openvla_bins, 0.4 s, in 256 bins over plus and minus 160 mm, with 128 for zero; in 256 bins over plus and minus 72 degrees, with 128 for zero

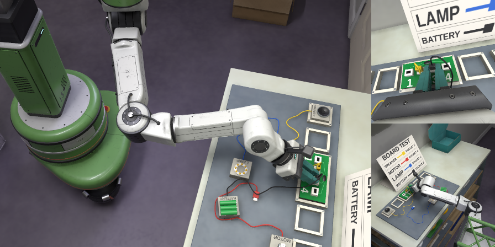R 353 148 1110, 75 51 43, -25 81 -52, 15. Camera 1075, -2 -54 -84

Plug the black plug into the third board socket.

128 129 129 128 128 128 81
